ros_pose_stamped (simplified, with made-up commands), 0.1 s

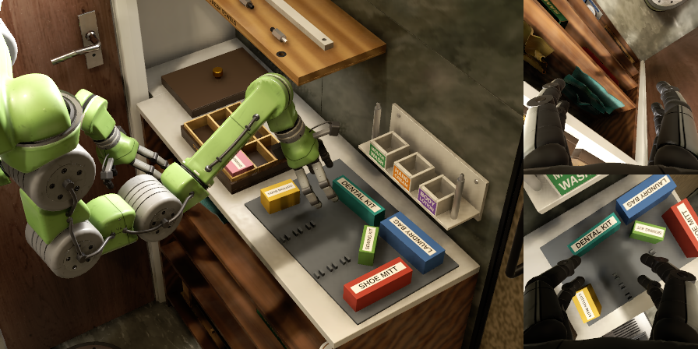R 622 -160 924, 39 -19 -90, -44 -90 0, 85, tips 18 -50 147, 18 51 146, -18 51 147, -18 -50 147. L 349 205 771, 37 1 -93, -70 66 -27, 126, tips 18 74 147, 18 -74 147, -18 -74 147, -18 74 147. Base. Camera -105 -1255 2152, 35 65 -68, 88 -48 -1
right_pose: {position: {x: 0.6225, y: -0.1598, z: 0.9237}, orientation: {x: 0.950, y: -0.223, z: 0.215, w: 0.050}}
right_gripper: {position: 0.0850}
right_thumb: {thumb_x: 0.0184, thumb_y: -0.0502, thumb_z: 0.1465}
right_index: {index_x: 0.0184, index_y: 0.0509, index_z: 0.1465}
right_middle: {middle_x: -0.0184, middle_y: 0.0507, middle_z: 0.1470}
right_ring: {ring_x: -0.0184, ring_y: -0.0505, ring_z: 0.1469}
left_pose: {position: {x: 0.3493, y: 0.2047, z: 0.7708}, orientation: {x: -0.408, y: 0.894, z: -0.073, w: 0.173}}
left_gripper: {position: 0.1261}
left_thumb: {thumb_x: 0.0184, thumb_y: 0.0740, thumb_z: 0.1466}
left_index: {index_x: 0.0184, index_y: -0.0741, index_z: 0.1465}
left_middle: {middle_x: -0.0184, middle_y: -0.0741, middle_z: 0.1465}
left_ring: {ring_x: -0.0184, ring_y: 0.0741, ring_z: 0.1465}
base: {forward: 0.0000, left: 0.0000, turn_left: 0.000}

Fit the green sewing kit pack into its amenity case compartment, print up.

right_pose: {position: {x: 0.6393, y: -0.2095, z: 0.9190}, orientation: {x: 0.934, y: -0.275, z: 0.220, w: 0.067}}
right_thumb: {thumb_x: 0.0184, thumb_y: -0.0501, thumb_z: 0.1466}
right_middle: {middle_x: -0.0184, middle_y: 0.0506, middle_z: 0.1470}
right_ring: {ring_x: -0.0184, ring_y: -0.0501, ring_z: 0.1471}
left_pose: {position: {x: 0.3491, y: 0.2046, z: 0.7708}, orientation: {x: -0.408, y: 0.894, z: -0.072, w: 0.174}}
base: {forward: 0.0000, left: 0.0001, turn_left: 0.000}
